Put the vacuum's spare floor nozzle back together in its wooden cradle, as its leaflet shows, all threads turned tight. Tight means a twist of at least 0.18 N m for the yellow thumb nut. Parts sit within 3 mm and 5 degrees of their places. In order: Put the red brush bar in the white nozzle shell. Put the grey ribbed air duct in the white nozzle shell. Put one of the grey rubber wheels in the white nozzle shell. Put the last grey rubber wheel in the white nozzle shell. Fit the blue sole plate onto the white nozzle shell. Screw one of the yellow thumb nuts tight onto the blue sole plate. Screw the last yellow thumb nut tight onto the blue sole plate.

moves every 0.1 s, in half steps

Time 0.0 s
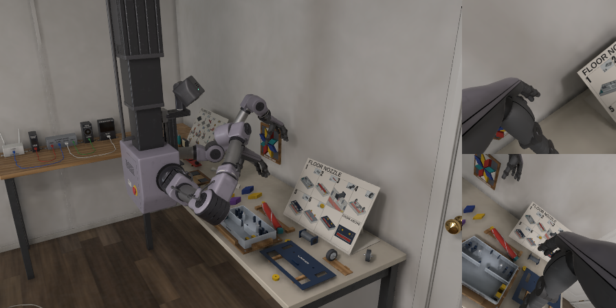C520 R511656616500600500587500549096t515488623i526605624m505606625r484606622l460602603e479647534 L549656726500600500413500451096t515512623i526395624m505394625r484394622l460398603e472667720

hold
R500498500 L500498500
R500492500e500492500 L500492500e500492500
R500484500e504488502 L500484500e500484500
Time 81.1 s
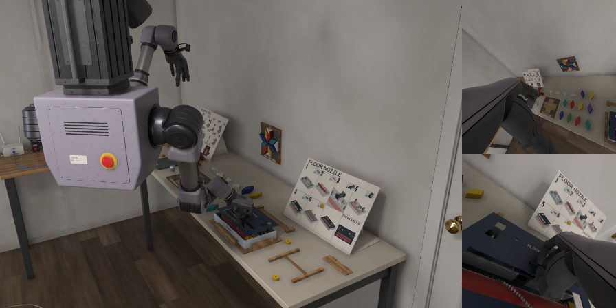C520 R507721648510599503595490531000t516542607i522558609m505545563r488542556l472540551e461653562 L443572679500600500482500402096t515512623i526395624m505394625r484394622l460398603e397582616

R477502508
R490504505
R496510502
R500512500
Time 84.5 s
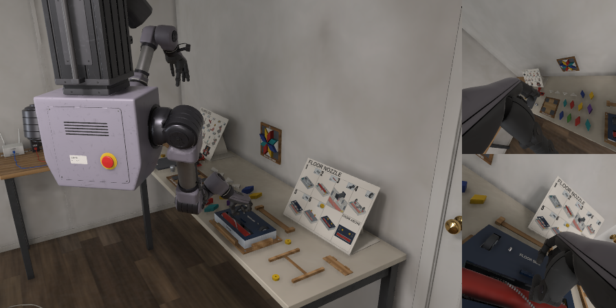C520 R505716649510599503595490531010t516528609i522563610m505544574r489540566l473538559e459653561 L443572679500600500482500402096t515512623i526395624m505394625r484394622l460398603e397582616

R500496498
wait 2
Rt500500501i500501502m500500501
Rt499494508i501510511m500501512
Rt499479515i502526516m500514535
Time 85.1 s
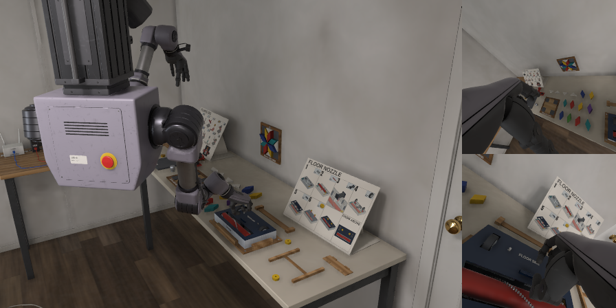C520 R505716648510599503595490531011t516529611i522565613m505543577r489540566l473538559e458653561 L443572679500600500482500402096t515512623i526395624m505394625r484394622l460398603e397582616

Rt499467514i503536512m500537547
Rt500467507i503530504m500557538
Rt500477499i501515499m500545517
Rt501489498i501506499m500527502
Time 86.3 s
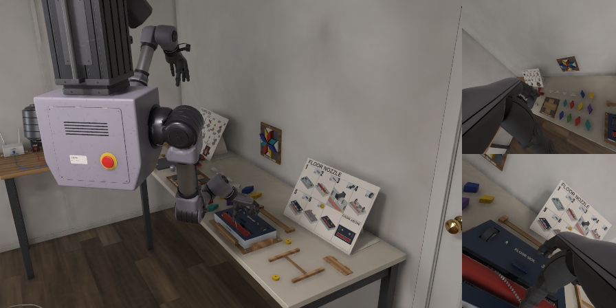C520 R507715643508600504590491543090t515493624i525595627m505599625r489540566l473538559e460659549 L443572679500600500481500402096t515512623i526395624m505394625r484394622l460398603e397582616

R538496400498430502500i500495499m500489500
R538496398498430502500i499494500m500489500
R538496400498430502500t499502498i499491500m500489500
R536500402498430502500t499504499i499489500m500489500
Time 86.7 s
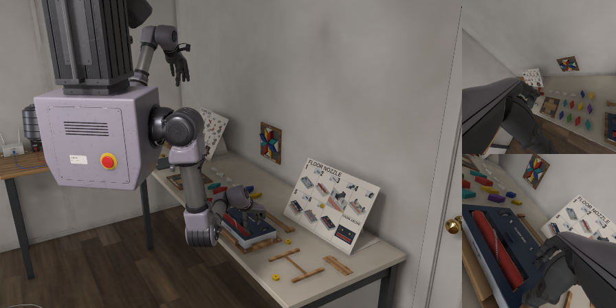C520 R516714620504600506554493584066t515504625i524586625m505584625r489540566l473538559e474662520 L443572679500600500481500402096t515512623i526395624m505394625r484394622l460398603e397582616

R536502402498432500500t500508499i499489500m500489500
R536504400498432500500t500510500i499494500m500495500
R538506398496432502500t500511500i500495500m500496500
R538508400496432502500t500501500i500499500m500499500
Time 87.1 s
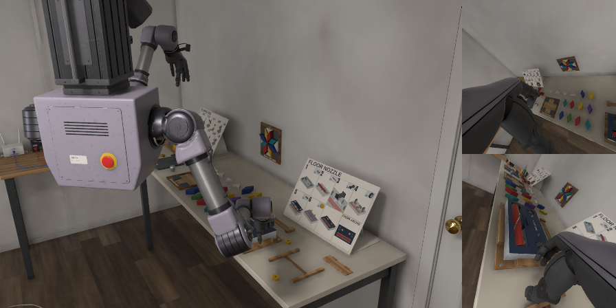C520 R523715599501600505507495600046t515514624i523576625m505575625r489540566l473538559e499651496 L443572678500600500481500402096t515512623i526395624m505394625r484394622l460398603e397582616

R538510400496434502500t501510499i499493499m500492498r500501499l500500499
R538512400496436502500t500501500i500498500m500499500r500500501l500500501
R540516399496436500500t500504500r500500501
R542518401496438500500t500508499i500497500m500499500r500499500l500499500
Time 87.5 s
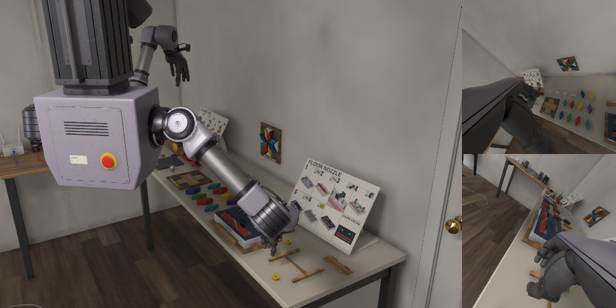C520 R530718578499600503460497592038t515519624i523572625m505572625r489540566l473538560e523628488 L443572679500600500482500402096t515512623i526395624m505394625r484394622l460398603e397582616

R533520416498450500500t499500500i500501500m500501500r500501500
R528520437498466500500t500501500i500501500m500501500r500501500
R516516460498480500500
R508508483l500501501
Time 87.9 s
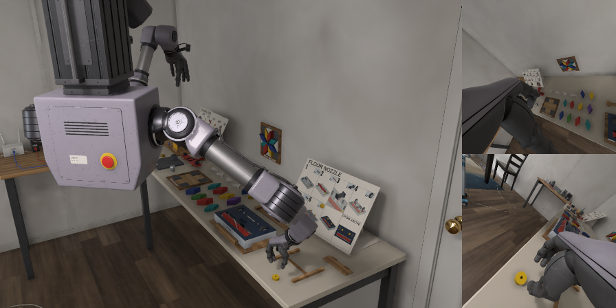C520 R535721565499600502438498579036t515521624i523573625m505572625r489540566l473537559e529621490 L443572679500600500482500402096t515512623i526395624m505394625r484394622l460398603e397582616

Rr500499500
R502502498
hold
hold
hold
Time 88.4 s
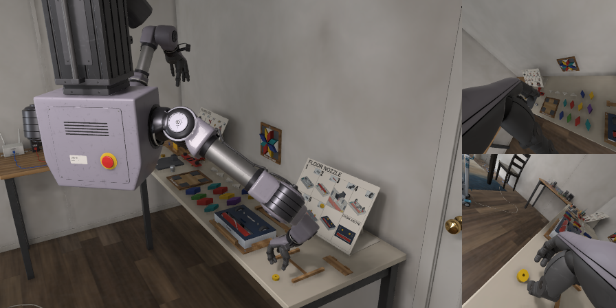C520 R536722563499600501437498577037t515521624i523573625m505573625r489540566l473538560e529621490 L443572679500600500482500402096t515512623i526395624m505394625r484394622l460398603e397582616

R498512500
R494528499i500499500m500499500
R490540497t500504500i500498500m500498500l500500499
R490546497t500501500i500499500m500499500
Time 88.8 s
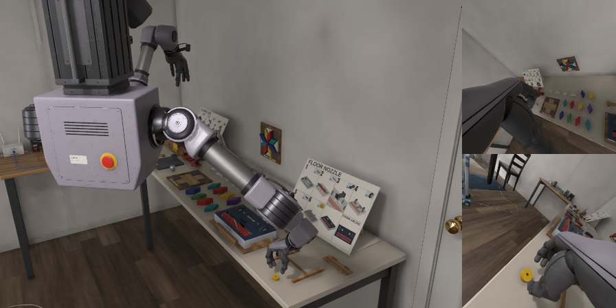C520 R535727563499600501437498577035t515522624i523572625m505572625r489540566l473538560e525627491 L443572679500600500482500402096t515512623i526395624m505394625r484394622l460398603e397582616

R494544499t500504500i500498500m500498500r500500499
R496538500t500498500i500501500m500501500r500501500
R500524500l500500501
R500514500i500501500
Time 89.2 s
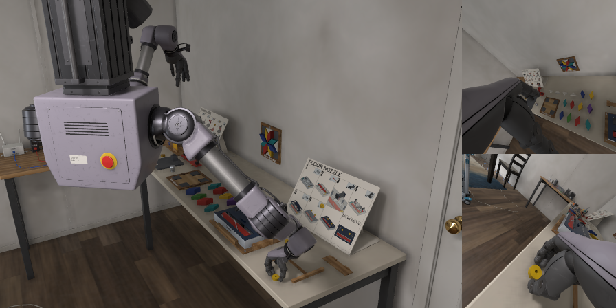C520 R534735563499600501437498577034t515523624i523572625m505572625r489540566l473538559e520634493 L443572679500600500482500402096t515512623i526395624m505394625r484394622l460398603e397582616

R500506500
hold
hold
Rt499502500i500497500m500497500
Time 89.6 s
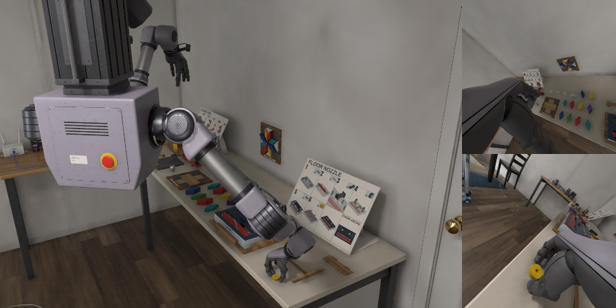C520 R534735563499600501437499577035t516522624i523572625m505572625r489541566l473538560e519635493 L443572679500600500482500402096t515512623i526395624m505394625r484394622l460398603e398582616

Rt499504500i500495500m500496500
Rm500496500
Ri500495500m500496500
R498504500t499503500i500495500m500496500
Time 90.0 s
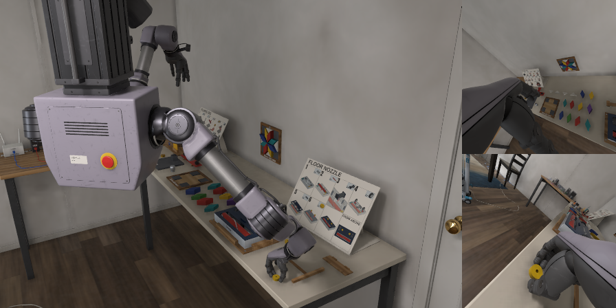C520 R534735563499600501437499577028t516524624i522566625m505567625r489541566l473538560e519635493 L443572679500600500481500402096t515512623i526395624m505394625r484394622l460398603e398582616

Rt499504500m500496500
Rm500496500
Rt499504500i500499500m500498500
Rt500505500
Rt500507499i500497499m500497499l500500499
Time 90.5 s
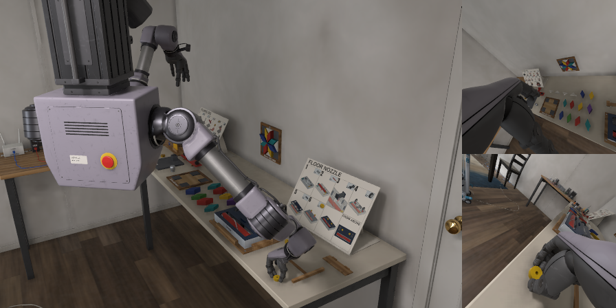C520 R534735563499600500437499577024t516524625i522563625m505564625r489541566l473538560e519635493 L443572679500600500482500402096t515512623i526395624m505394625r484394622l460398603e397582616

Rt501522494i499490497m500490496r500500497l500500497
Rt503534487i499484494m500485493
Rr500500497
Rt503531488i499485495m500486494r500500497l500500498
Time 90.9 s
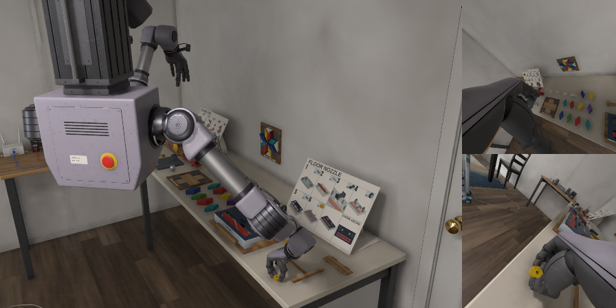C520 R534735563499600501437499577019t515528624i522562625m505562625r489541563l473538557e519635493 L443572679500600500482500402096t515512623i526395624m505394625r484394622l460398603e397582616

Rt503528490i499486495l500500498
Rt503525491i499487496m500488495r500500497l500500498
Rt502521494i499490497m500490496r500500497l500500498
R498496500t502516496i499492498m500492497l500501498
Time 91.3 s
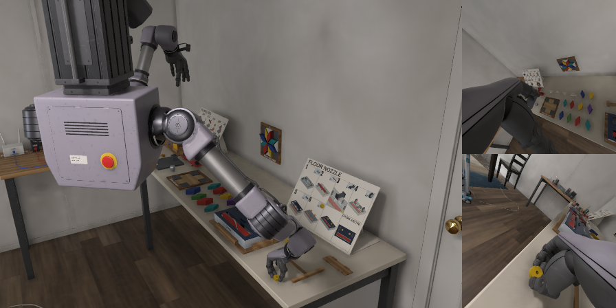C520 R534735563499600501437499577019t515528624i522562625m505562625r489541560l473538555e519635493 L443572679500600500482500402096t515512623i526395624m505394625r484394622l460398603e397582616

R498482500t501514497i499493498m500493498r500501497l500501498
R500458500t501512497i500494498m500494498l500501498
R502432500t501510497i500495498m500495498r500501498l500501498
R502428500t501509498i500496499m500496498r500501499l500501498
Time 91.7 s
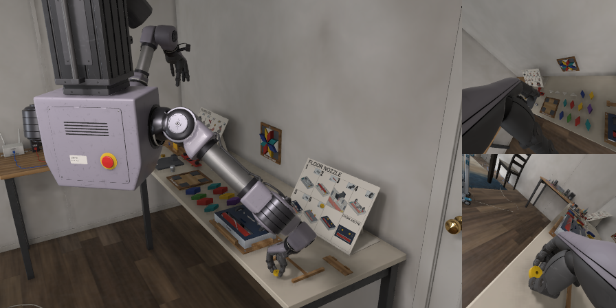C520 R534727563499600501437499577020t515527624i522562625m505562625r488542557l472539552e525627490 L443572679500600500482500402096t515512623i526395624m505394625r484394622l460398603e397582616

R500440500r500501499
R498464500t502513497i499494499m500494498
R498484500t502516496i499492498m500492497
Ri499492497
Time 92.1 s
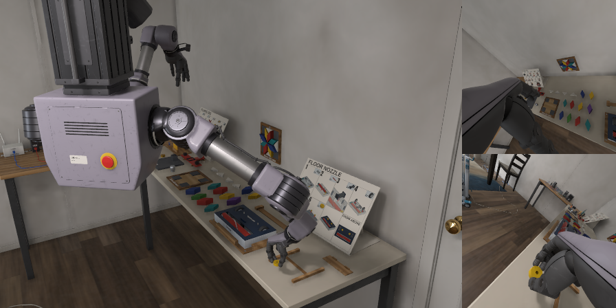C520 R534718563499600501437499577020t515527624i522562626m505562625r488543556l472540551e532615489 L443572679500600500482500402096t515512623i526395624m505394625r484394622l460398603e397582616

Ri499491497m500492497
Rt501514496i499492497
Rt501513497i499493498 B505499504
Rm500493498 B517497515
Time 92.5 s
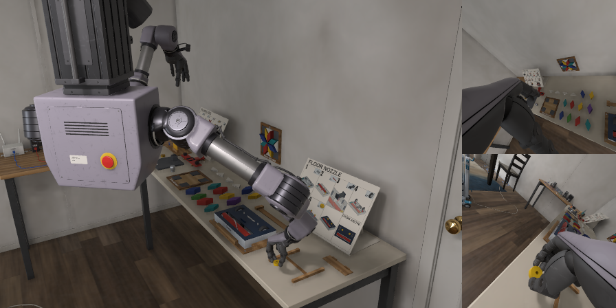C520 R534718563499600501436498577020t515527624i522562625m505562625r488543556l472540551e533615490 L442572679500600500482500402096t515512623i526395624m505394625r484394622l460398603e397582616

B533495529
B546494541
Ri499494498 B552493547
Rt501512497m500494497 B549493544
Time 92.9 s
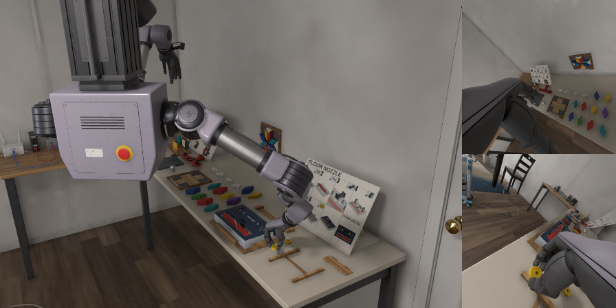C520 R534718593499600501429498570020t515526624i522562625m505562626r488543556l472540551e540615520 L431572698500600500492500400096t515512623i526395624m505394625r484394622l460398603e393583631

Rt501511498i500495499 B538494534
Rm500495498 B522497520
hold
hold
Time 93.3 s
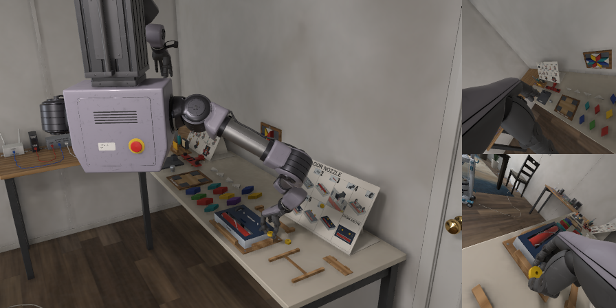C520 R532718613499600501424498565021t515526625i522562626m505562625r488543556l472540551e544615540 L422571711500600500499500400096t515512623i526395624m505394625r484394622l460398603e389582641

Rt501509498i500496499
Rt501507499m500496499r500500501l500500501
Rt501506499i500497499m500497499r500499502l500500502
Rt501505499r500499503l500499502
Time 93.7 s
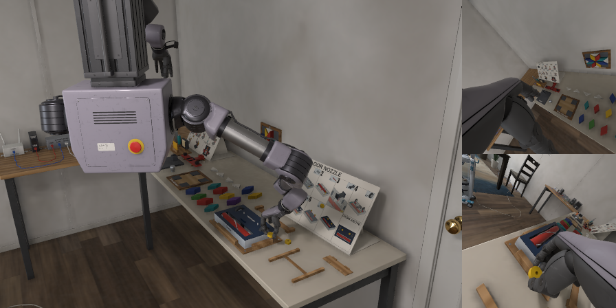C520 R532718612499600501424498565021t515526625i522562626m505562626r488542557l472540552e544615539 L422572710500600500499500400096t515512623i526395624m505394625r484394622l460398603e389582640

Rt500505499i500498499m500498499r500499503l500499503
Rt500504499r500499503
Rr500499503l500499503
Rt501507498i500497499m500496498
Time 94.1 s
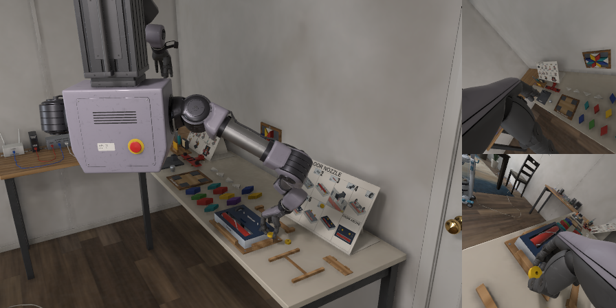C520 R532718612499600501424498565022t515525625i522562625m505562626r489541561l473539555e544615539 L422572710500600500499500400096t515512623i526395624m505394625r484394622l460398603e389582640

R498498502500498500500t501510498i500496499m500495498r500500499l500500499
R494492517500486500500t501513497i500494499m500494498r500501497
R489484533500470500500t501515496i499493498m500493497
R482482556500452500500t501515496r500501497l500501498
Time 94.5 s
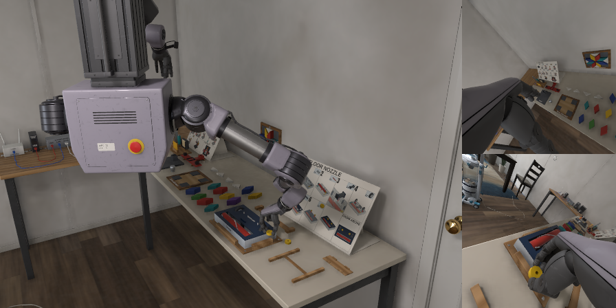C520 R531717615499600501418498557020t516527625i522562626m505562625r488541559l473539554e543618541 L422572710500600500499500400096t515512623i526395624m505394625r484394622l460398603e389582640

R477486569500440500500t501514497l500501498
R472494575500434500500t501512497m500494498r500501498
R472498579500432500500i500494498l500501498
R472502579500434500500r500501499
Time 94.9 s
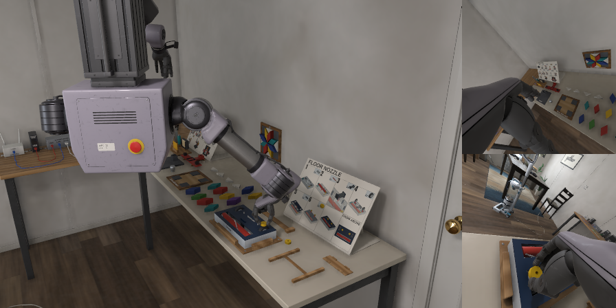C520 R526715630498600501401498515020t516526625i522562625m505562625r488543557l472540552e530638558 L422572710500600500499500400096t515512623i526395624m505394625r484394622l460398603e389582640

R472504579500434498500t500511498i500495499
R475508567498446498500m500495498
R481508548498462498500t500510498
R489508525500480498500t501509498i500496499
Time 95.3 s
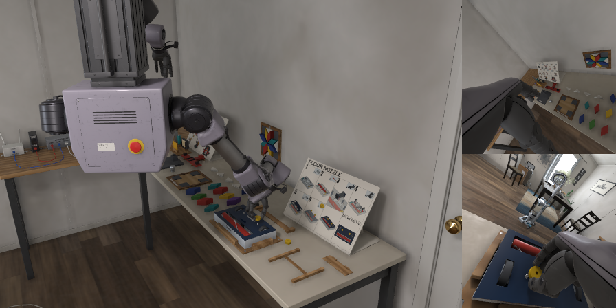C520 R521716643498600500403498476021t515526625i522562626m505562625r488543556l472540551e514646583 L422572710500600500499500400096t515512623i526395624m505394625r484394622l460398603e389582640

R493504513500492500500t501507498m500496499
Rt501506499i500497499m500497499r500499502l500499502
R500500502t501505499i500498499r500499503l500499503
Rr500498504l500499503
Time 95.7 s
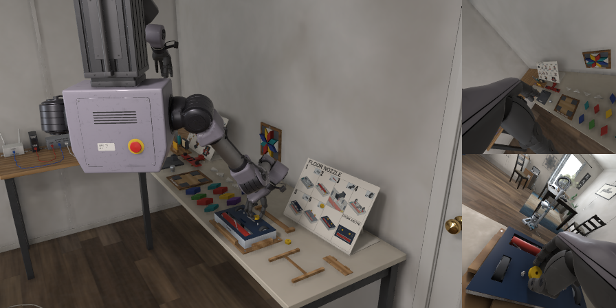C520 R520716645498600499404498473021t515526625i522562626m505562626r488542558l472539553e512646586 L422572710500600500499500400096t515512623i526395624m505394625r484394622l460398603e389582640

Rt501507498
Rt500509498i500496499m500496498r500500501
Rt500510498i500495499m500495498r500501498l500500499
Rt501513497i500493498m500493497l500501498
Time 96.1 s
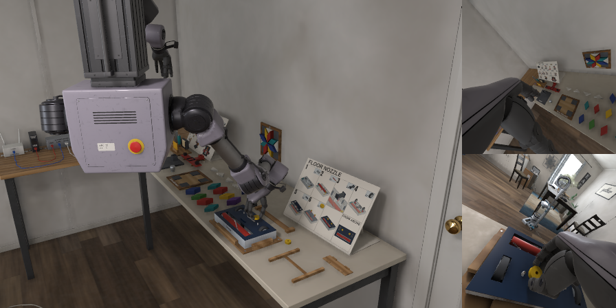C520 R520717645498600499404498473021t515526624i522562625m505562625r488542560l473539554e512646586 L422572710500600500499500400096t515512623i526395624m505394625r484394622l460398603e389582640

Rt501515496r500501497
R500502498t501513496l500501498
R503508490t501513497r500501498
R506514481t501512497
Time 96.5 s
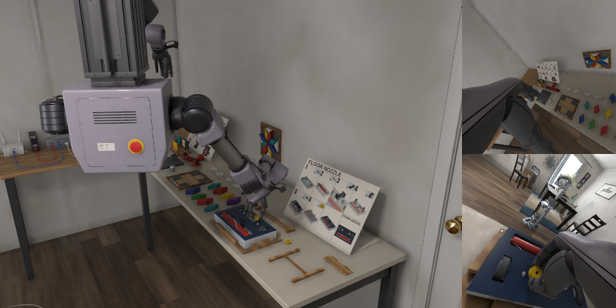C520 R520717644498600499404498473020t515527624i522562625m505562625r488543557l472540552e512646585 L422572710500600500499500400096t515512623i526395624m505394625r484394622l460398603e389582640

R506516479500500498500t501514497
R505516485
R503516492
R500514498
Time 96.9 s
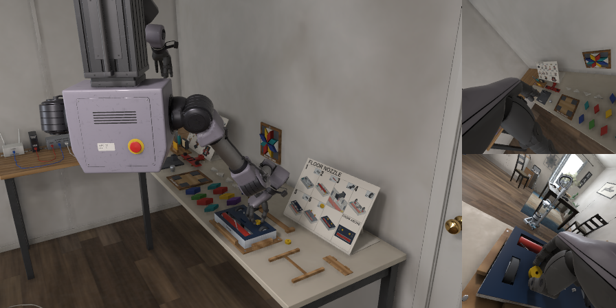C520 R521721641499600499404499473020t515527624i522562625m505562625r488543556l472540551e513647583 L422572710500600500499500400096t515512623i526395624m505394625r484394622l460398603e389582640

R498508500t501512497
R500504500i500495499m500494498
Rt501511497
hold
R500502500500508500500t501510498m500495498
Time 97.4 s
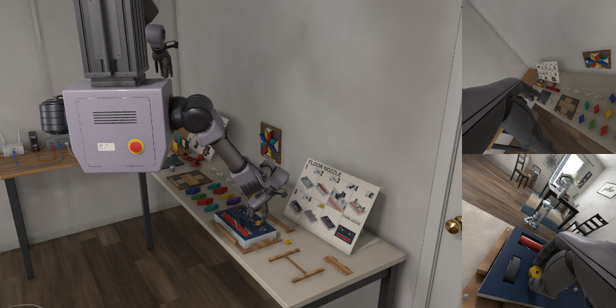C520 R521722641499600499404499473020t515527624i522562626m505562625r488543556l472540551e512647584 L422572710500600500499500400096t515512623i526395624m505394625r484394622l460398603e389582640

R498502502500546500500
R498504502500588500500
R500502502502612500500
R500502502502618500500
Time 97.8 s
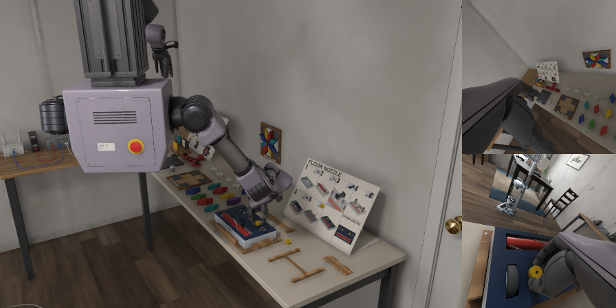C520 R521722641499600500403500524020t516527624i522562626m505562625r488543556l472540551e520646569 L422572710500600500499500400096t515512623i526395624m505394625r484394622l460398603e389582640

R500502504502618500500
R500504504502616500500
R500504504504610500500
R502502504504604500500
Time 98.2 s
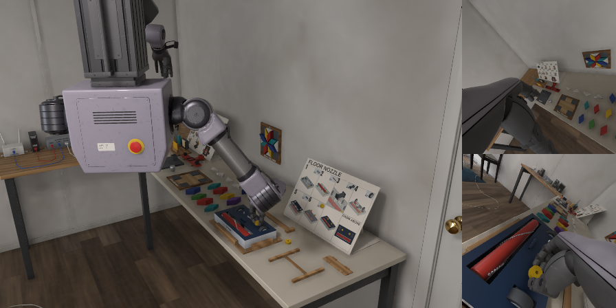C520 R521722642500600500452500588020t516526625i522562626m505561625r488543556l472540551e520645548 L422572710500600500499500400096t515512623i526395624m505394625r484394622l460398603e389582640

R502502504504604500500m500496499
R502502504504604500500
R500502504502604500500t500509498i500496499m500497499
R502502504502612498500
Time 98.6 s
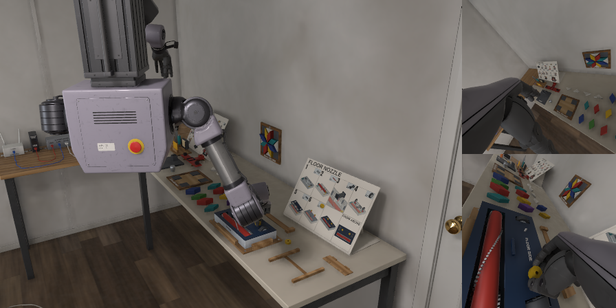C520 R522722642499600501523500597021t515526625i522562626m505561625r488543556l472540551e504654541 L422572710500600500499500400096t515512623i526395624m505394625r484394622l460398603e389582640

R504502504502616498500i500497499m500498499r500499501
R504502502502618498500l500499501
R504502502500618498500t502511498
R504502500500618496500t502513497i500497499m500497499
